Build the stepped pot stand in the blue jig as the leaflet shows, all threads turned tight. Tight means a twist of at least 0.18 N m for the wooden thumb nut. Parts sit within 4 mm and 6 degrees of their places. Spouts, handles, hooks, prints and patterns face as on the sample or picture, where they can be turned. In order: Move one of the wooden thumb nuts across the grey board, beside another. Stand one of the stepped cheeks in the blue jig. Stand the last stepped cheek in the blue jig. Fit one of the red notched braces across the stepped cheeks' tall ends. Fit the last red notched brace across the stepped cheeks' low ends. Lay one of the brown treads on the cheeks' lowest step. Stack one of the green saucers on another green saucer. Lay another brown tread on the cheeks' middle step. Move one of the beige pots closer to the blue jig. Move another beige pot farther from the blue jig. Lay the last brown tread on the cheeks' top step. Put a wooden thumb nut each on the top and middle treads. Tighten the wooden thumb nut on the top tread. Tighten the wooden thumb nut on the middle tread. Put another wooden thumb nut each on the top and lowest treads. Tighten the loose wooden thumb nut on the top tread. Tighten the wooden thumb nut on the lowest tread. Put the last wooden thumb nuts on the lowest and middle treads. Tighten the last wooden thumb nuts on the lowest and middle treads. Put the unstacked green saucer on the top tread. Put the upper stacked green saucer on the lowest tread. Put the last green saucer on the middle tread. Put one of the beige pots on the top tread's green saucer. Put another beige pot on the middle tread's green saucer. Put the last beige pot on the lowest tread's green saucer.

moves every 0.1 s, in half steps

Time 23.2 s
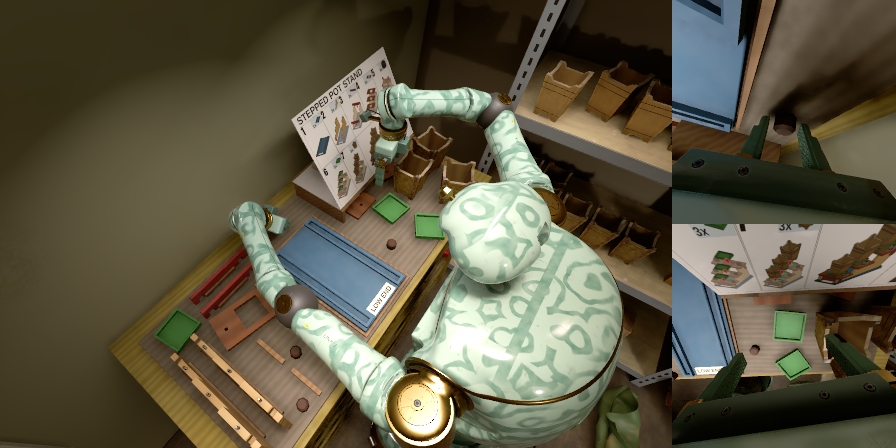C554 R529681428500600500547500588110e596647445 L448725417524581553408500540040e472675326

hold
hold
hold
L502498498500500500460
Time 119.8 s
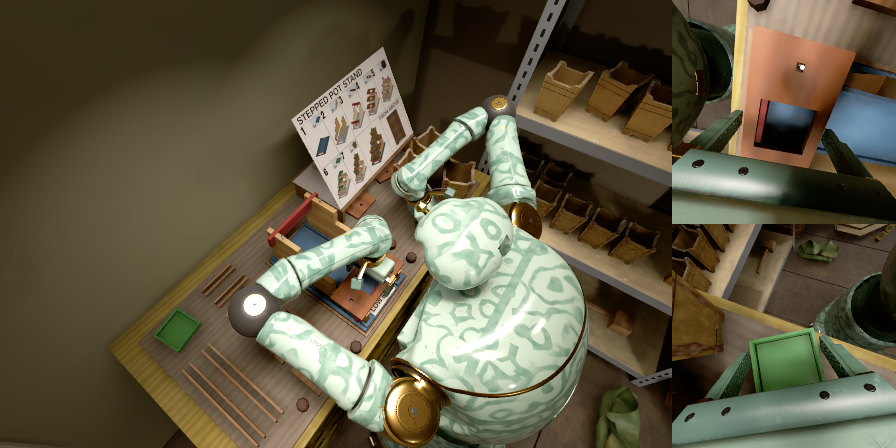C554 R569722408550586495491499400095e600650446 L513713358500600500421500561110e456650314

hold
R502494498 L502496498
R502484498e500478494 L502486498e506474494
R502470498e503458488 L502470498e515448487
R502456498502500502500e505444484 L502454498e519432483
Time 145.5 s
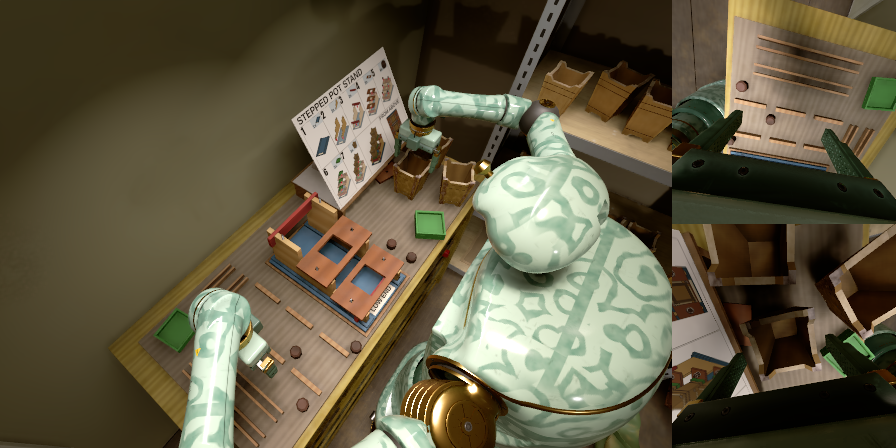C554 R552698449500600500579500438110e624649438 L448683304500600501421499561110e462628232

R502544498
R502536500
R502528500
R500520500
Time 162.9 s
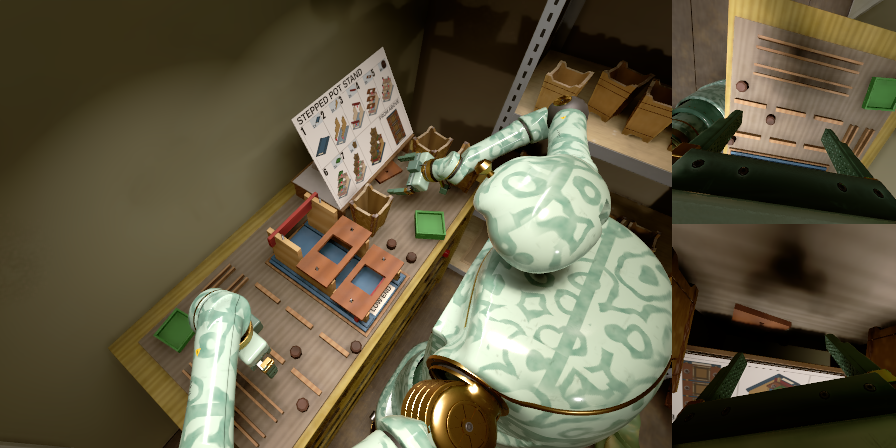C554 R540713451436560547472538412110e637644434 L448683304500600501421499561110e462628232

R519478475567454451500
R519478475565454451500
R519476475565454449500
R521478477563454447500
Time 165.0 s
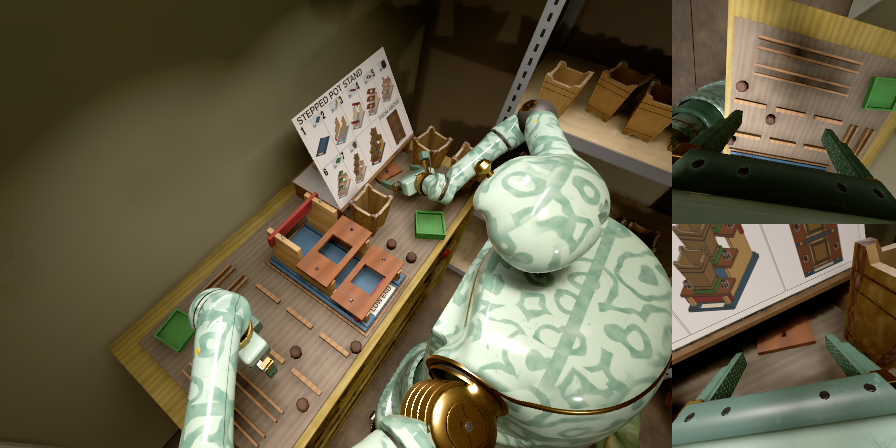C554 R542719458453550573584500554110e622649439 L448683304500600501421499561110e462628232

hold
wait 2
R498502504
R494506510
R487516521
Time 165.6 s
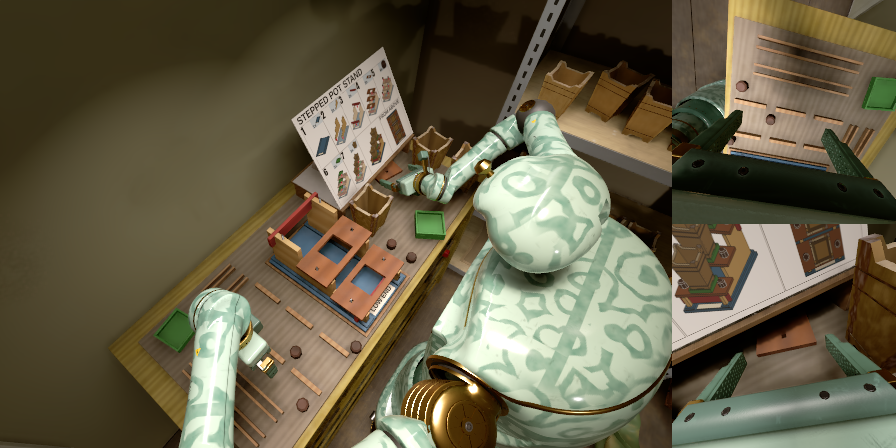C554 R541720460453550573584500554110e622649439 L448683304500600501421499561110e462628232

R480524531
R478524533
R483520527
R489512517
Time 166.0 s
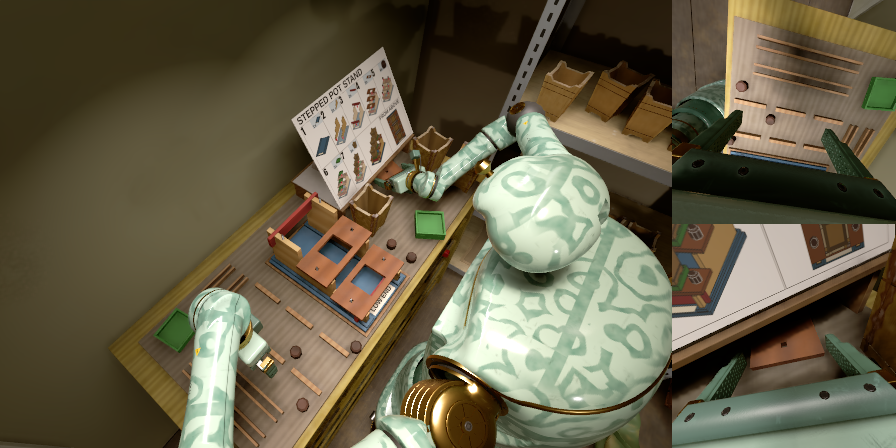C554 R537725466453550573584500554110e617651440 L448683304500600501421499561110e462628232

R495506510
R498502504
hold
hold
R500500500500498500460
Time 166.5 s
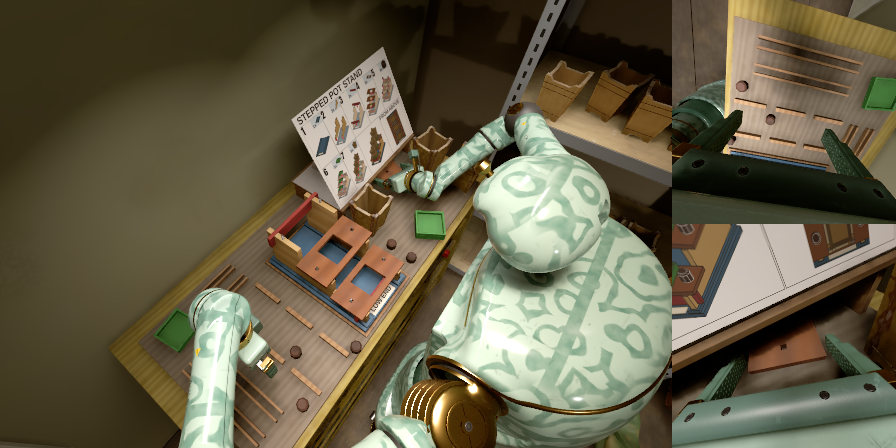C554 R536726467453550573584500554110e616651440 L448683304500600501421499561110e462628232

R500500500500498500460
R502498500500500500460
R502498500500502500490
R500498500500500500490
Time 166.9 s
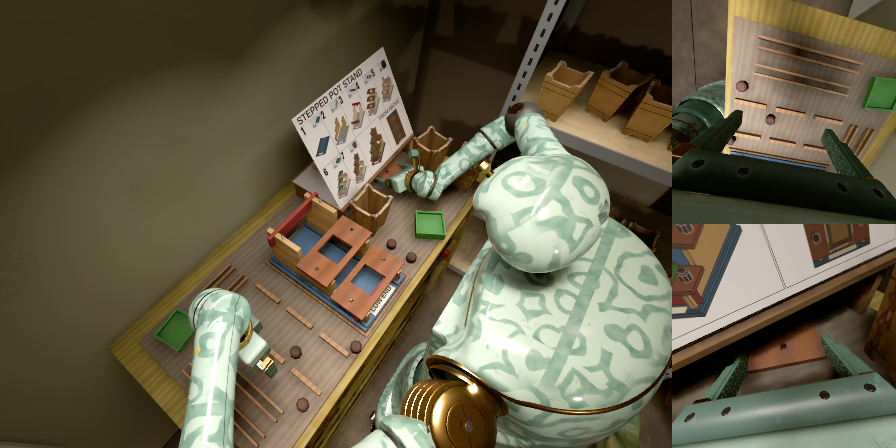C554 R536726467453550573584500554099e616651440 L448683304500600501421499561110e462628232

R500498498500500500490
hold
hold
R500500500
hold
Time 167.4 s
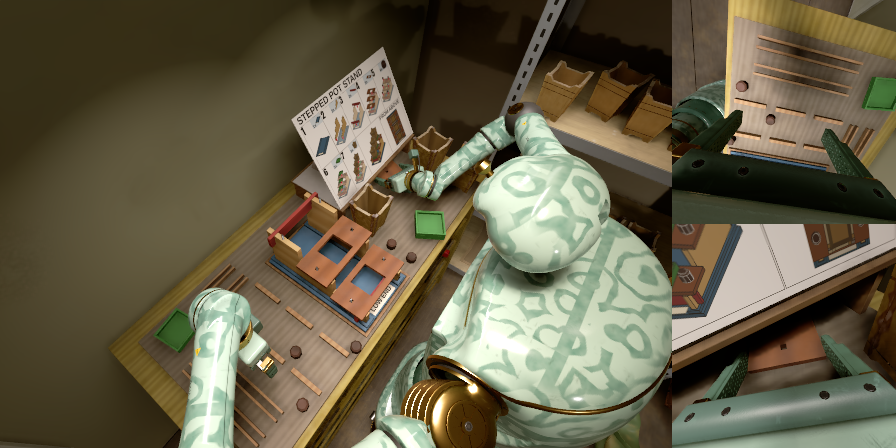C554 R536726467453550573584500554099e616651440 L448683304500600501421499561110e462628232

hold
hold
R500490498
R500478496500498500500
R497468490502492502500
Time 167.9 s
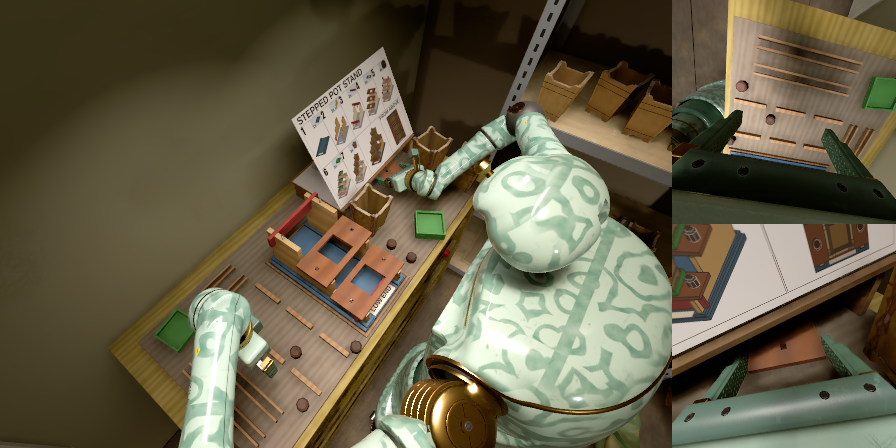C554 R536724467452550572584500555099e617650440 L448683304500600501421499561110e462628232

R493464480504486504500
R490468467506484504500
R488480459506486504500
R486492455506486504500
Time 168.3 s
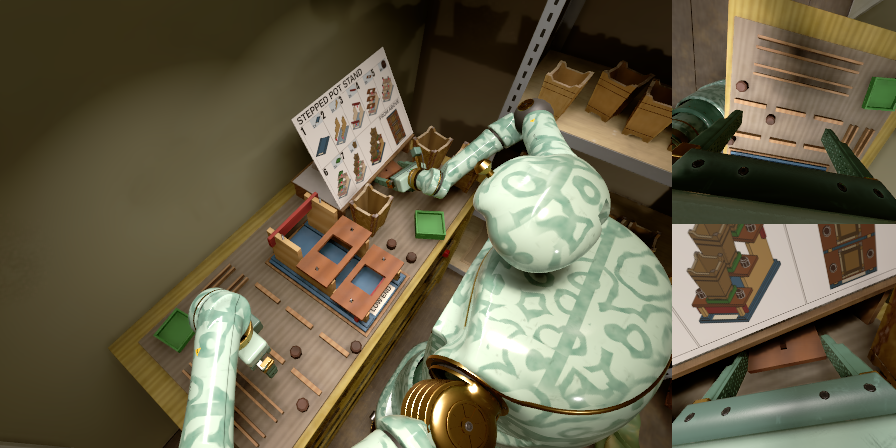C554 R534718462445547569578501562099e620649439 L448683304500600501421499561110e462628232

R486500459506486504500
R490510469506488504500
R495516482502492504500
R498514492502496502500
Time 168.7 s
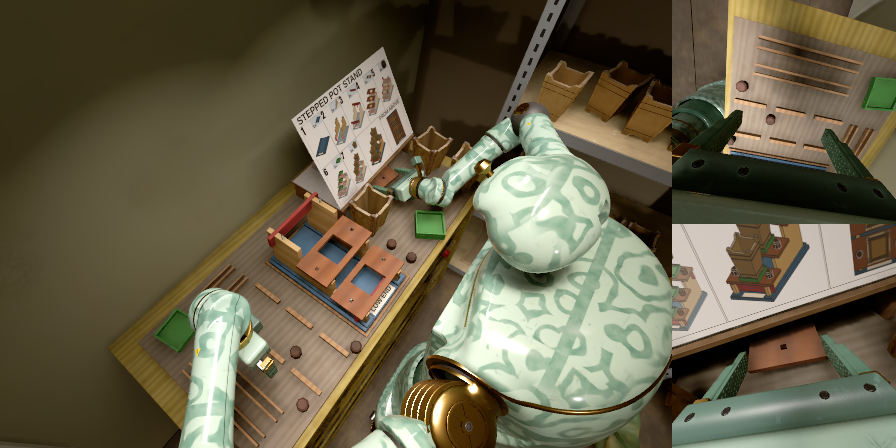C554 R532720454437543565572501569099e619651439 L448683304500600501421499561110e462628232

R500508498
hold
hold
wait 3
R498498502
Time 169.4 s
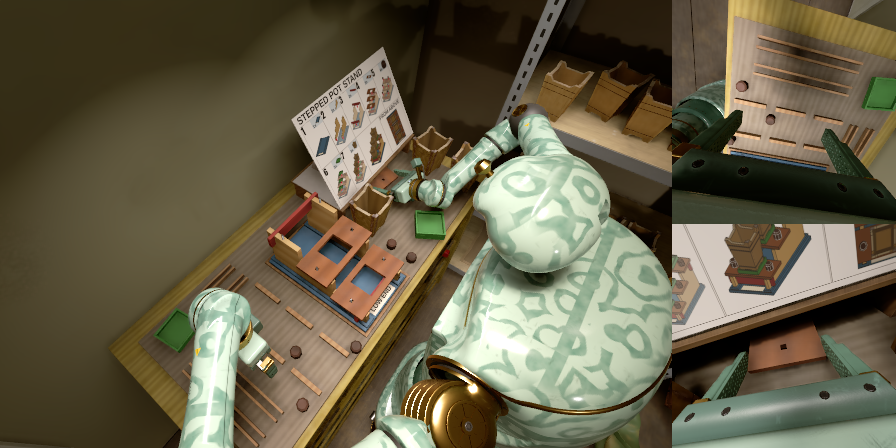C554 R532721454437543565572500570099e619652439 L448683304500600501421499561110e462628232

R494498506500498500500
R486498509500494500500
R477498515500490500500e502500500
R473498517498486500500e502500500
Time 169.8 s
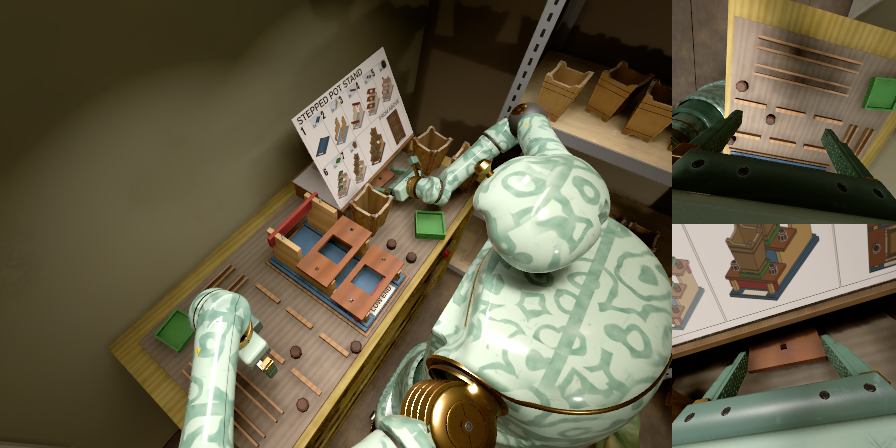C554 R529721456434543562569500573099e618651439 L448683304500600501421499561110e462628232

R471498519498486500500
R471496519500488500500
R473496517500492500500
R479498515500496500500
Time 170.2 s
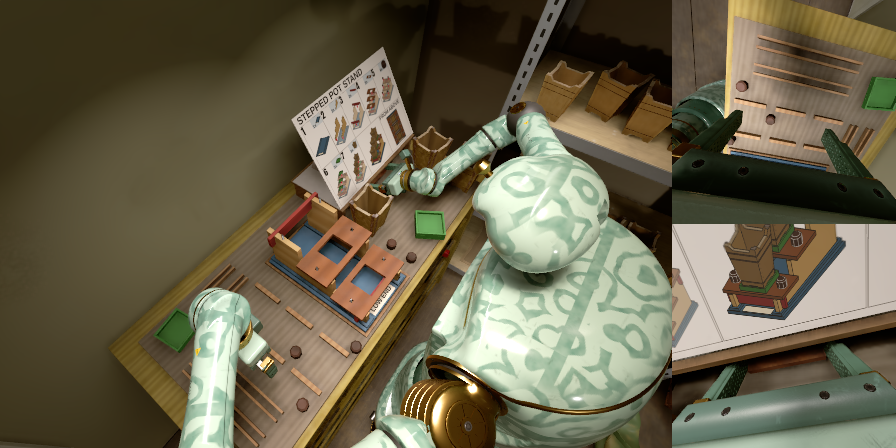C554 R523721459430544556562501578099e616651440 L448683304500600501421499561110e462628232

R481498515
R485498511
R490498507
hold
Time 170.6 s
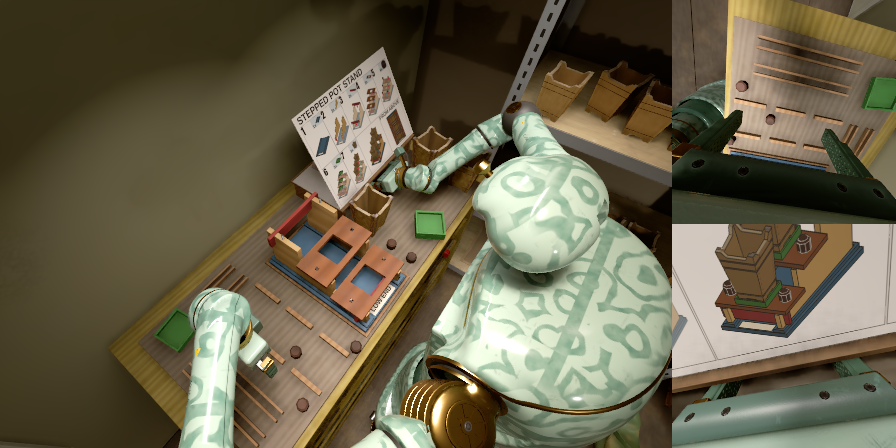C554 R519721462429545555562501579099e614651440 L448683304500600501421499561110e462628232

R500500500500500500500
R502504500498500498500
R500506500496500496500
R500506500496500496500
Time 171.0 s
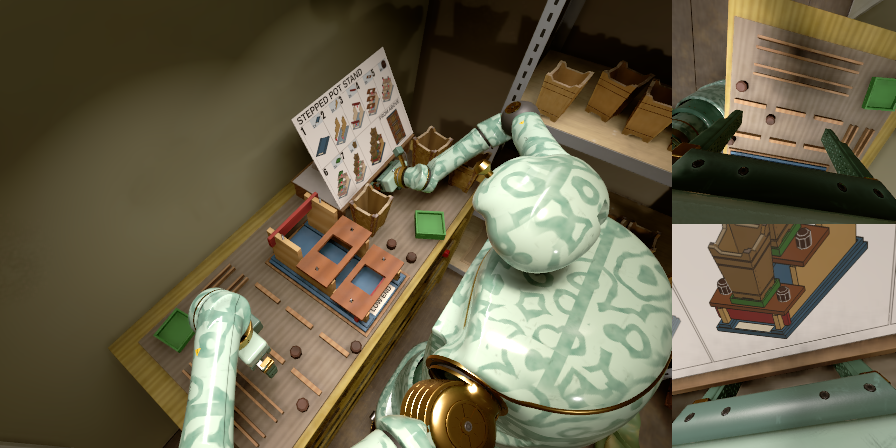C554 R519722462430547554562501579099e613650440 L448683304500600501421499561110e462628232

R500504498496500496500
R502504498
R502502498500500498500
R504500498500500498500
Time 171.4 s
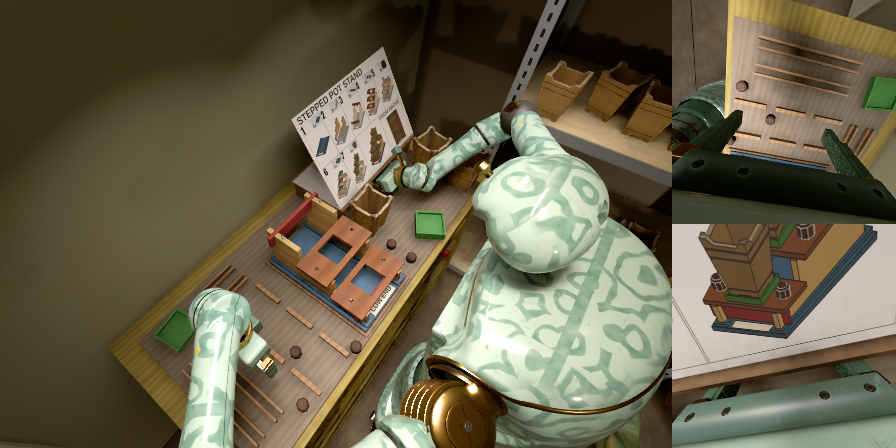C554 R519723462431550553562501579099e612650440 L448683304500600501421499561110e462628232

R508496494498500498500
R523490489494500494500
R535488482491500490500
R541488476493500490500
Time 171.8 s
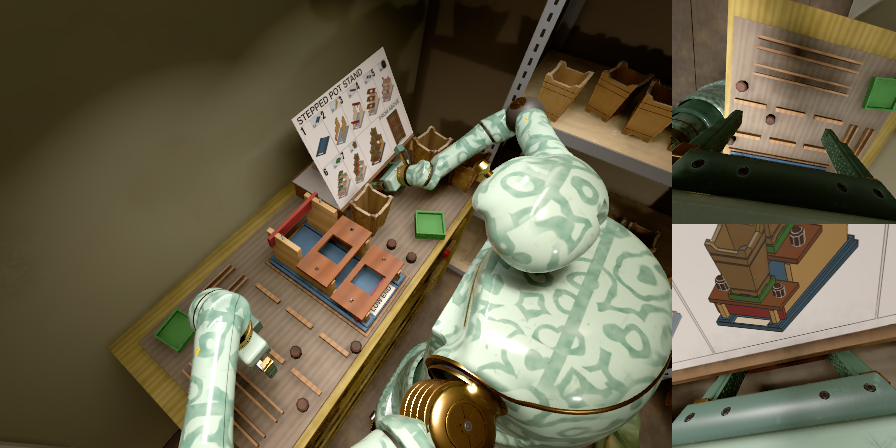C554 R523722460434555551562501579099e616647440 L448683304500600501421499561110e462628232

R545492472496500494500e546494492
R547494472498500498500e551504489
R547498474e547502488
R547498474
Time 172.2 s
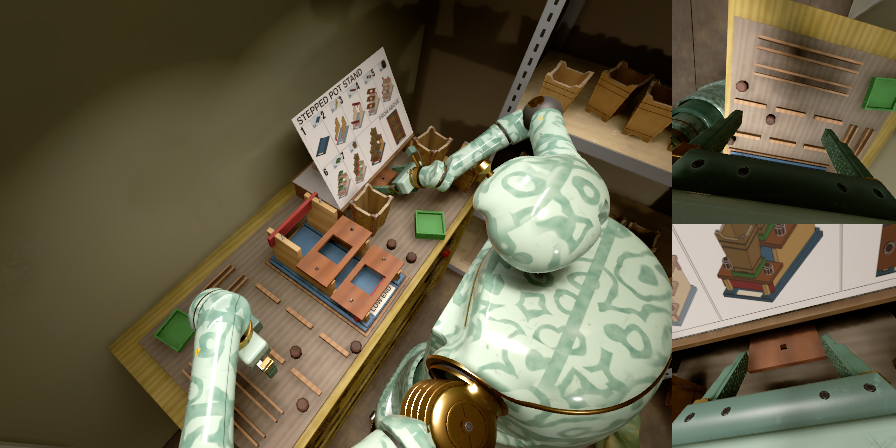C554 R533721455436558550562501579099e626646438 L448683304500600501421499561110e462628232

R545498472
R547500472
R547500472
R547498474
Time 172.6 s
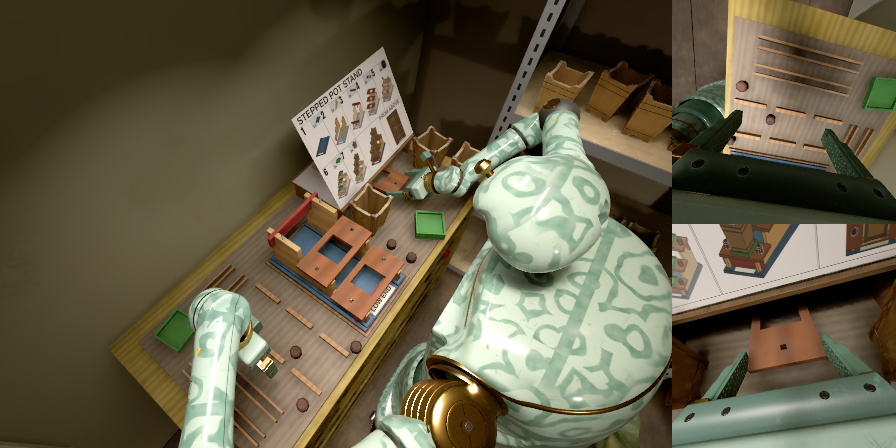C554 R543721449436558550562501579099e635646435 L448683304500600501421499561110e462628232

R547498472
R547498472
R547500472
R545500474
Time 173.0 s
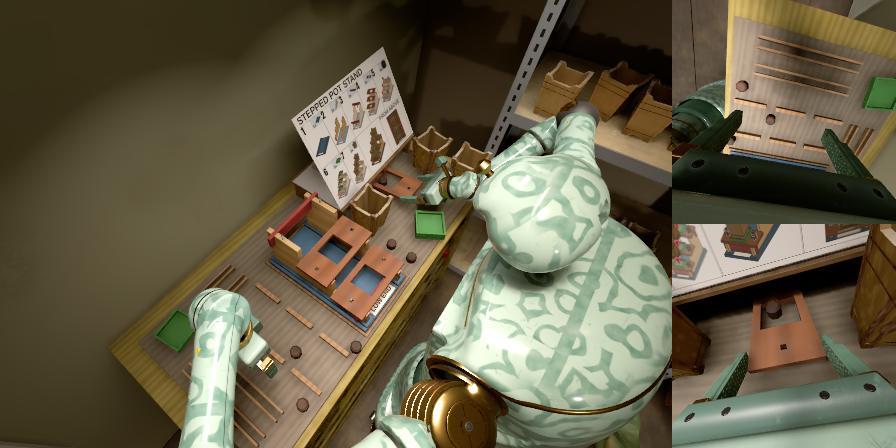C554 R553721443436558550562501579099e644645431 L448683304500600501421499561110e462628232

R543500476
R539498478
R531500482
R519500489
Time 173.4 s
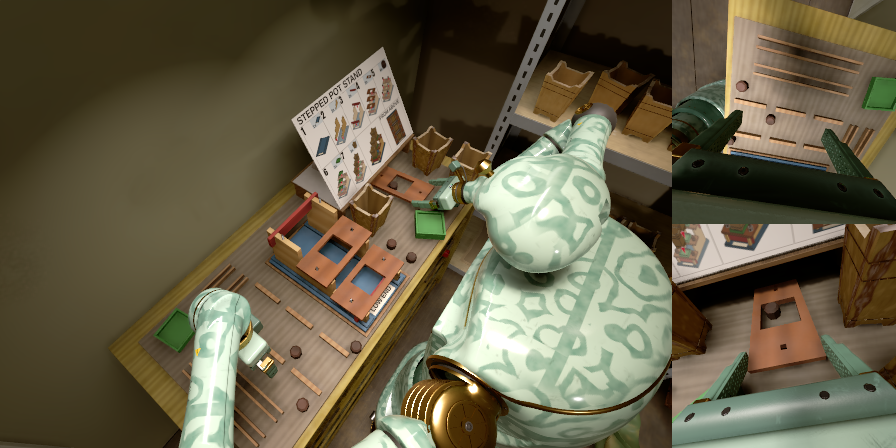C554 R561721439436558550562501579099e651644427 L448683304500600501421499561110e462628232

R508500496
hold
R500504502
R496510504502500502500
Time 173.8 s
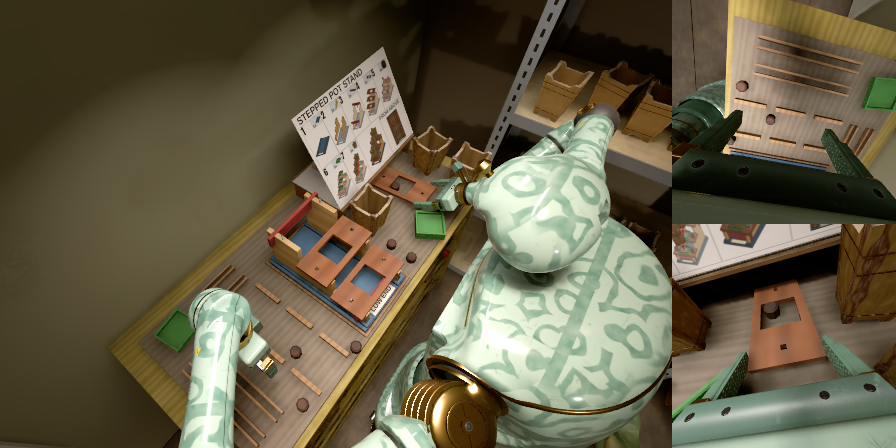C554 R562721438436558550562501579099e652643426 L448683304500600501421499561110e462628232

R492518506502500502500
R492520506502500502500
R494518504
R496514502498498500500
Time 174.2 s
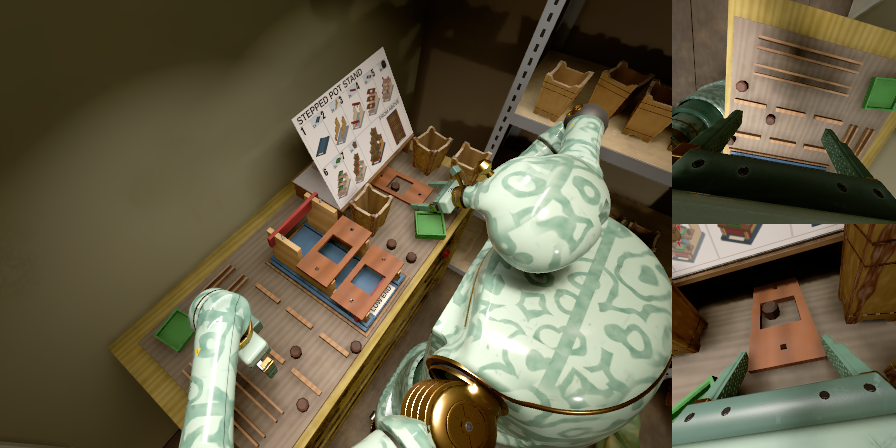C554 R561725440434555551562501579099e647645429 L448683304500600501421499561110e462628232

hold
hold
hold
hold
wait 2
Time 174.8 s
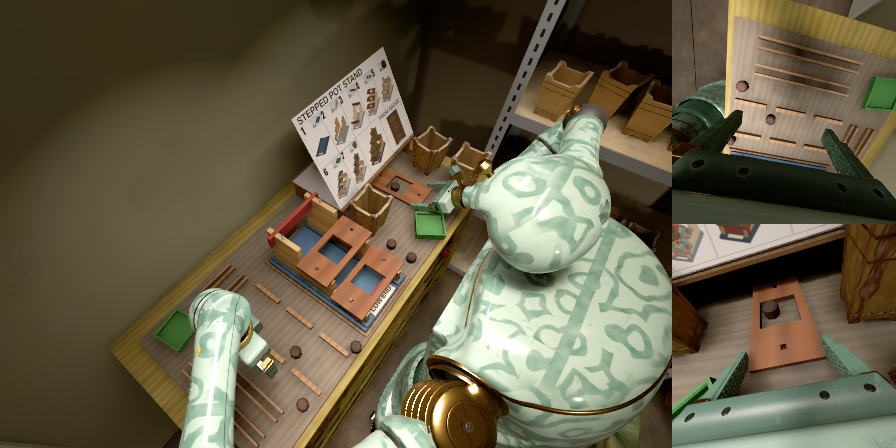C554 R560725440433555550561502579099e647646429 L448683304500600501421499561110e462628232

R502502500500500496511
R502498500
R500496500502500498500
hold
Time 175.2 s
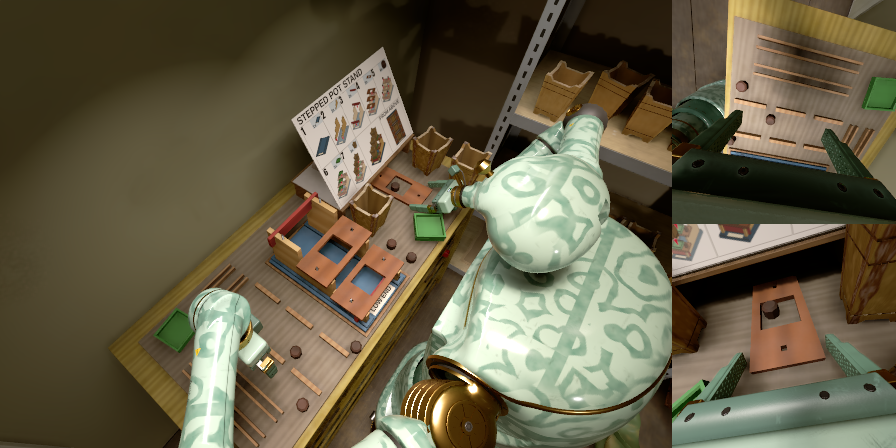C554 R560725440434556550561501579110e647645429 L448683304500600501421499561110e462628232

hold
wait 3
R500488500
R500474500498500498500
R502454502493502490500
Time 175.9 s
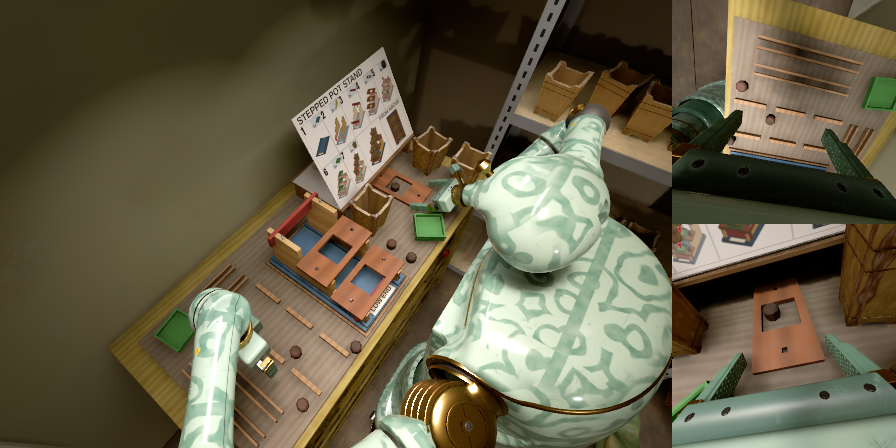C554 R560723440435556550561501579110e649644428 L448683304500600501421499561110e462628232

R502438502485502479500
R498430502479500475500
R494434504477498473500
R486440509476498469500
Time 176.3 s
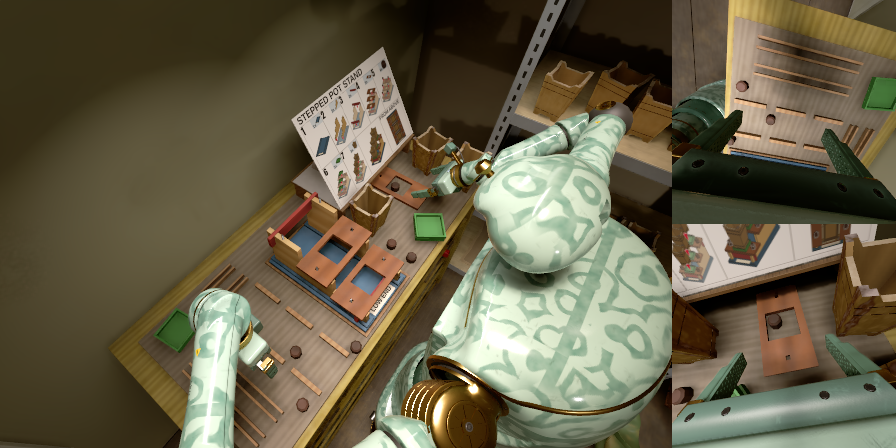C554 R560709441446572543562500578110e656640423 L448683304500600501421499561110e462628232

R471448521474500467500
R456464530472500465500
R444492539470500462500
R446524535472500465500
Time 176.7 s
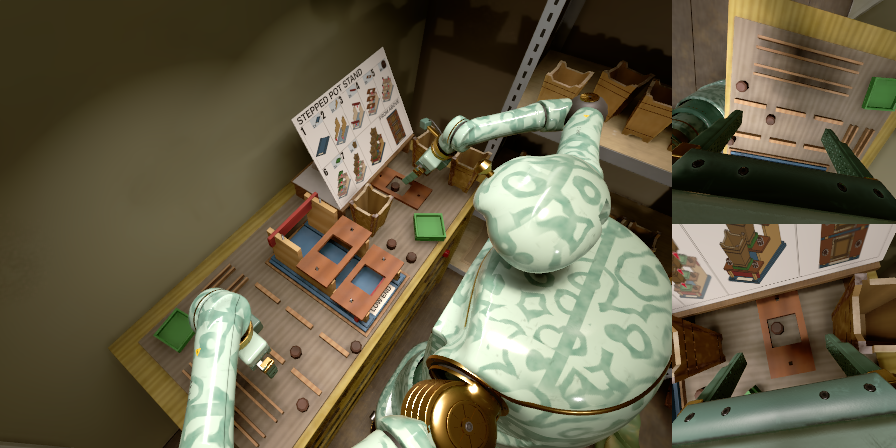C554 R553701446463588529562500579110e642640433 L448683304500600501421499561110e462628232

R461556524477500473500
R481572511487500483500
R496570504
R502552500
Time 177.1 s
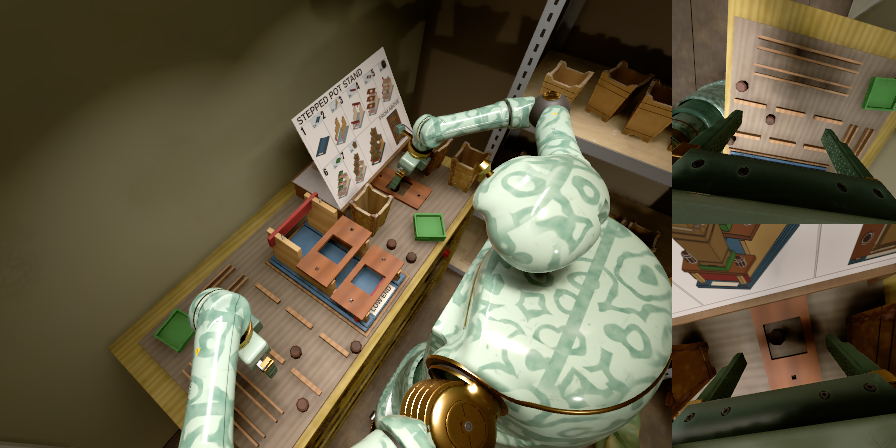C554 R546715451480597516561500579110e627644438 L448683304500600501421499561110e462628232

R504530498
R502514498
hold
hold
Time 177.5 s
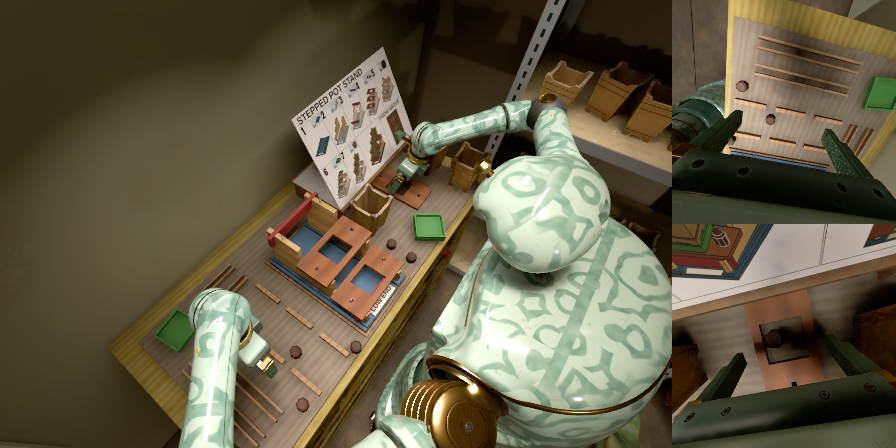C554 R546719451480597516562500579110e627645438 L448683304500600501421499561110e462628232

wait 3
R500504500
R500510502
R498520504
R494528504500498500500
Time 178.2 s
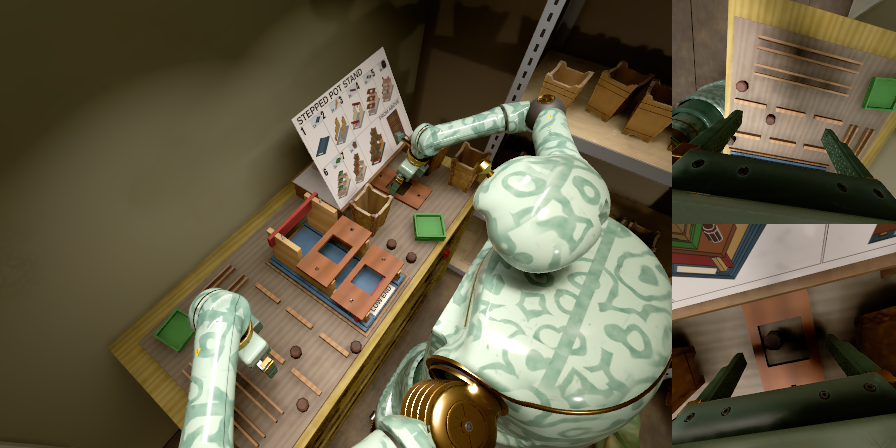C554 R546721451479597516562500579110e626646438 L448683304500600501421499561110e462628232

R494530504
R496526504
R498518502
R498510502
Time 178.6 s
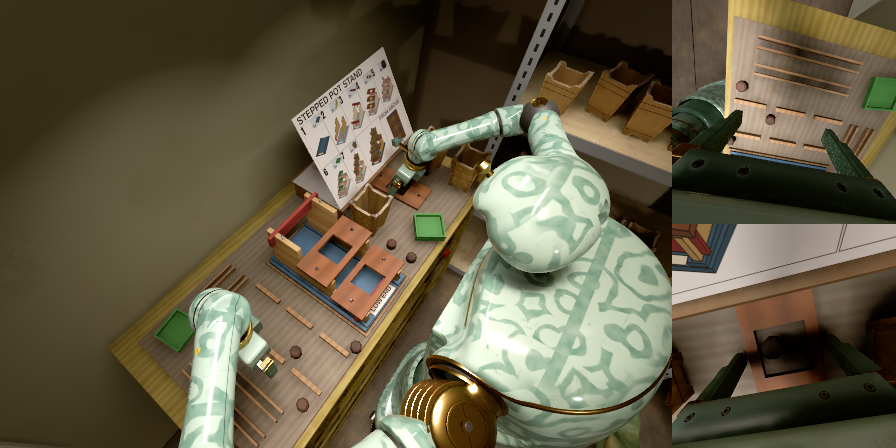C554 R545726452479597516561500579110e624648439 L448683304500600501421499561110e462628232

R498504502
hold
hold
R502498498500500500460
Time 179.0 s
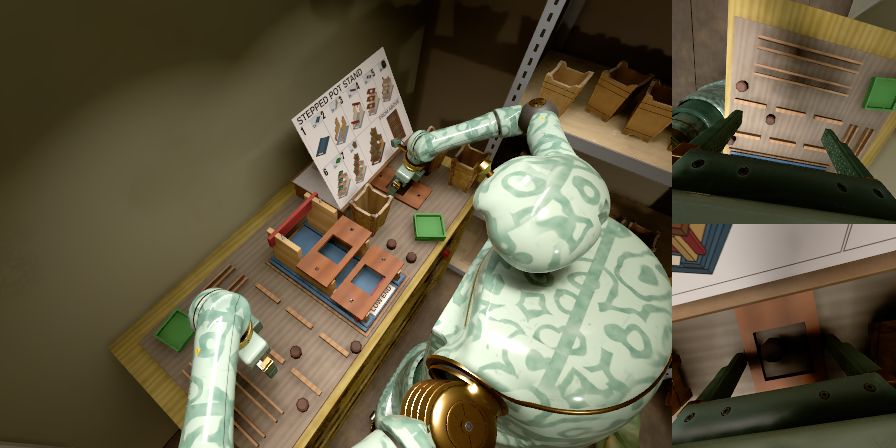C554 R544727452479597516561500579110e623648439 L448683304500600501421499561110e462628232

R502500498500500500460
R500500500500500500460
R500500500500500500490
R500500500500500500490
R500500500500500500490
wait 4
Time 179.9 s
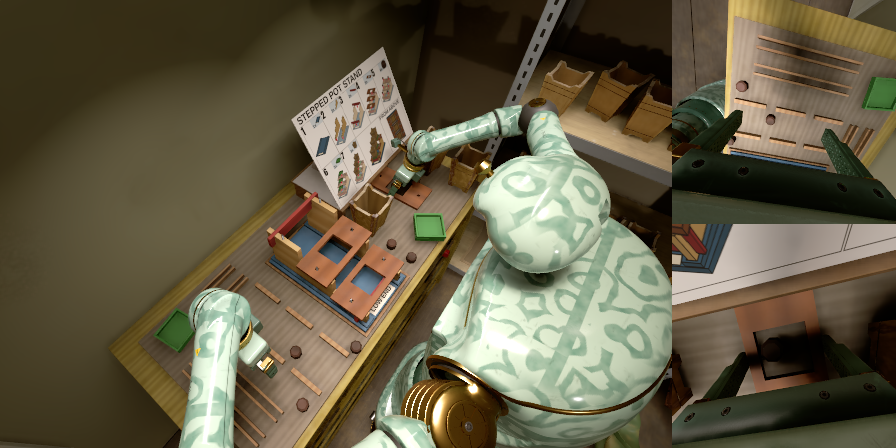C554 R544727452479597516561500579099e623648439 L448683304500600501421499561110e462628232

R502488500
R502476498
R506464494500496500500
R513460487500488500500
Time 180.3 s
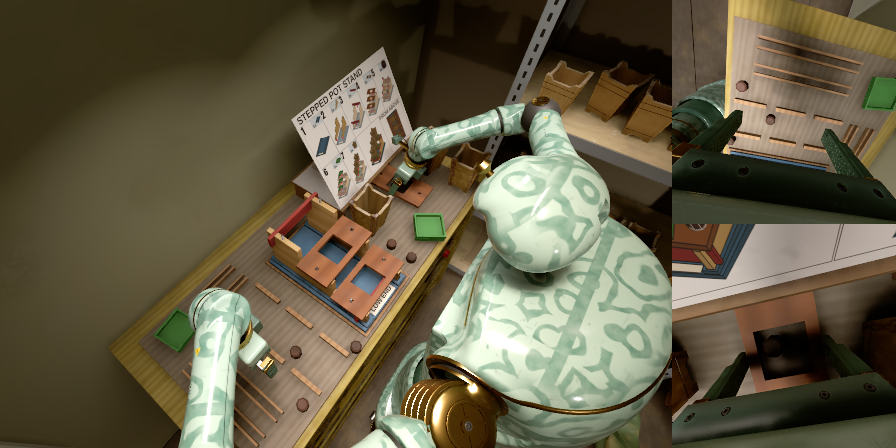C554 R545723452479597516560500580099e625647438 L448683304500600501421499561110e462628232

R527472477500478500500
R538488468500468500500
R544498464500464500500
R542496464498466500500
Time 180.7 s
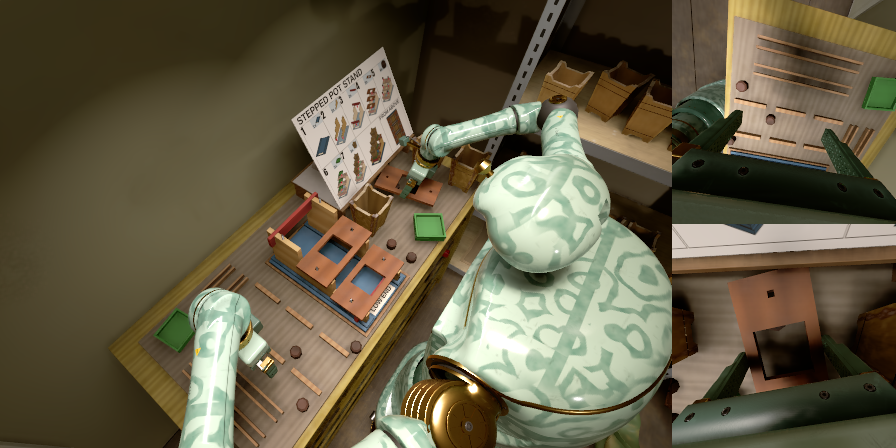C554 R552720446476596512542499591099e634645436 L448683304500600501421499561110e462628232

R534482470498476500500
R521462477
R505434480496512498500
R489412477494532496500
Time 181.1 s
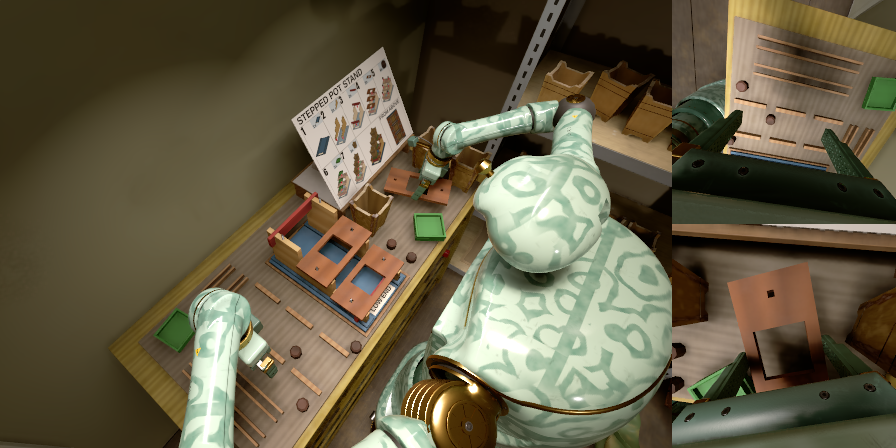C554 R557714441476597508533500594099e640642433 L448683304500600501421499561110e462628232

R474404465494544494500
R460414450492550494500
R449430435492554494500e414478530
R440444425494554494500e392472531
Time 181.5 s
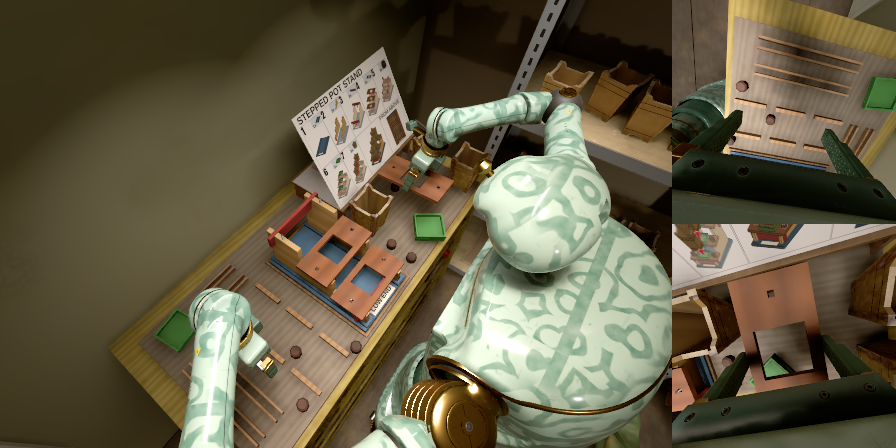C554 R549695431483598510566503575099e630639437 L448683304500600501421499561110e462628232

R434460419496554494500e375466526
R430472416496554494500
R428476420498554496500
R424474424500554496500
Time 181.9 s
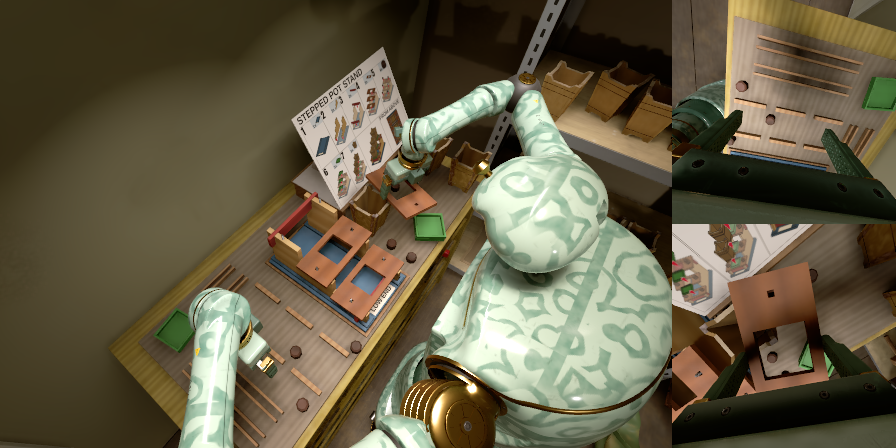C554 R535688414492599514590501544099e603631441 L448683304500600501421499561110e462628232

R419474430500554498500
R411474437502554498500
R407476447502554498500
R404476457504552498500
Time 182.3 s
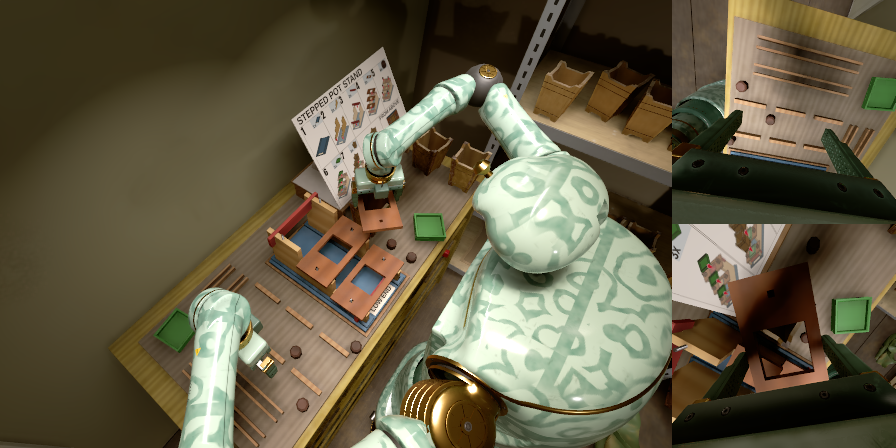C554 R516683401501599516600498506099e575620433 L448683304500600501421499561110e462628232

R400476467504552500500
R397476475506552500500
R393476481508554500500
R395476485510552501500
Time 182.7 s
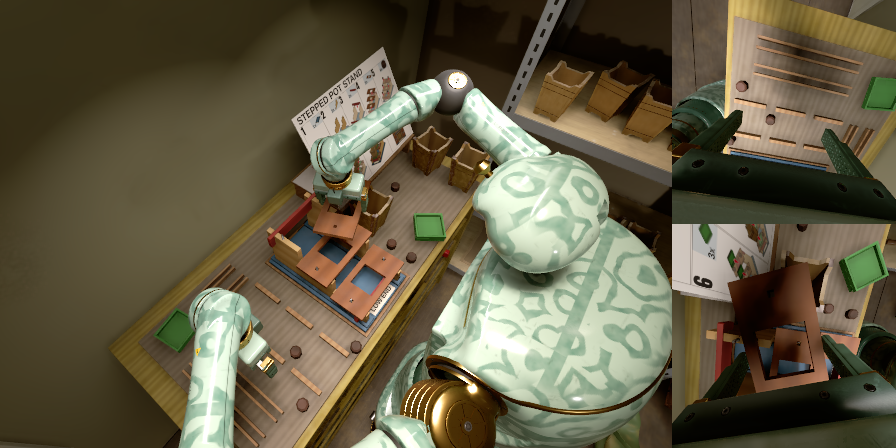C554 R497678395509598518596497472099e554614416 L448683304500600501421499561110e462628232

R395478487510550503500
R398484489508544502500
R418500490506528502500
R442516493504514502500e453554432
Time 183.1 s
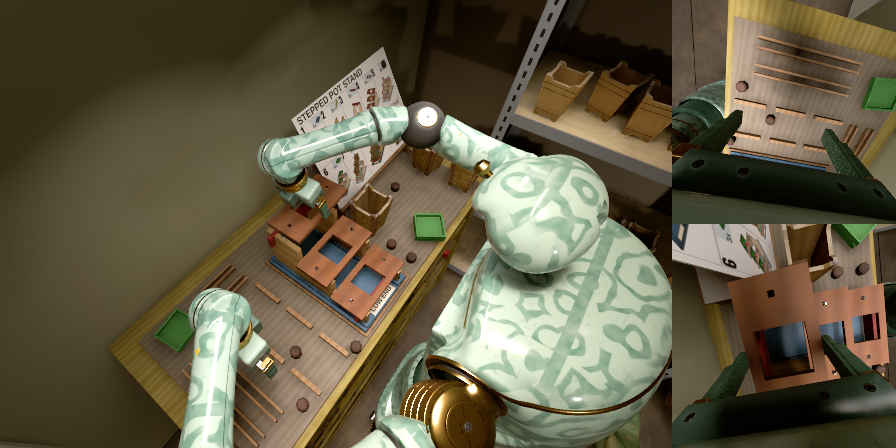C554 R474675391516597520580500440099e537618394 L448683304500600501421499561110e462628232

R470520498e476546467
R492514504e492524494
R502508504e500514508 L502498500
R504504502500500500500
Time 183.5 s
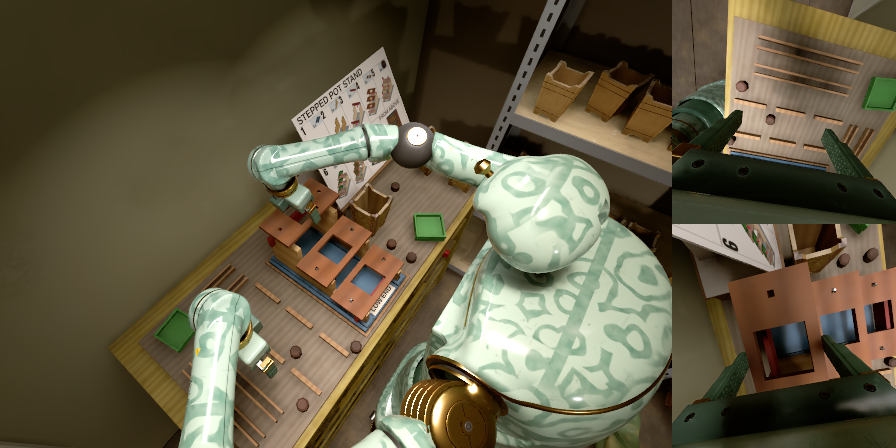C554 R470678391515597521579501438099e533624390 L448683304500600501421499561110e462628232

hold
hold
hold
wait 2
R500502500
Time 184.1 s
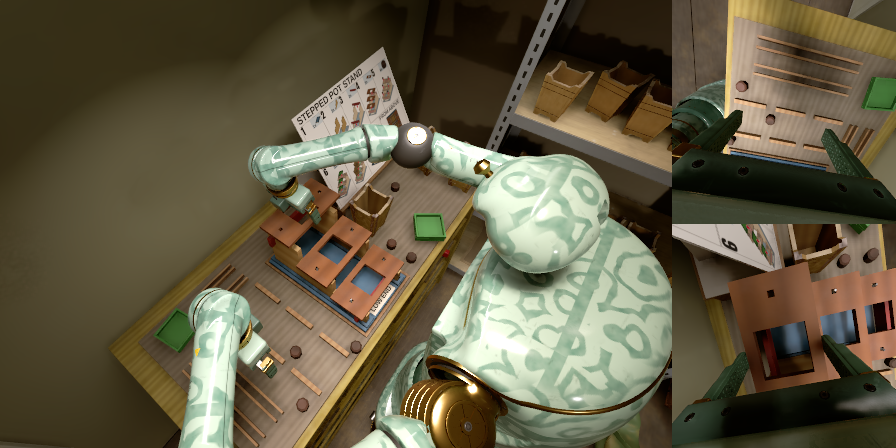C554 R470678391516597521579501438099e533625391 L448683304500600501421499561110e462628232

R500506498
R502510498
R502514500
R502516500
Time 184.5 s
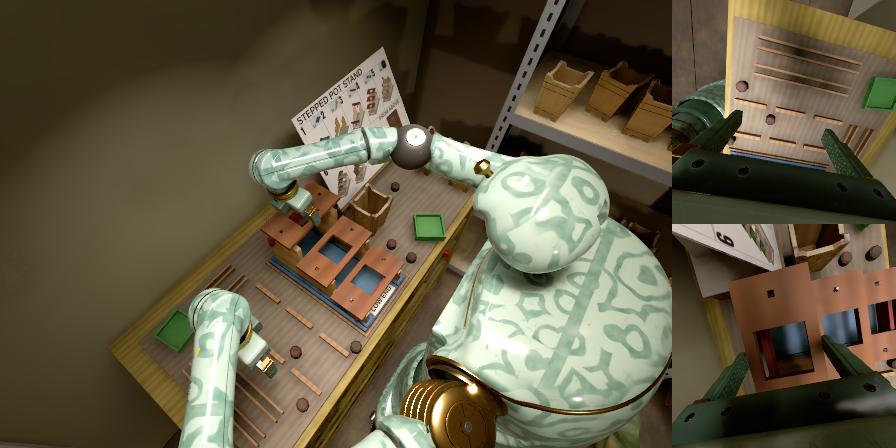C554 R470681391516597521579501438099e533626391 L448683304500600501421499561110e462628232

R502516500
R502518500
R500520500
R500516498
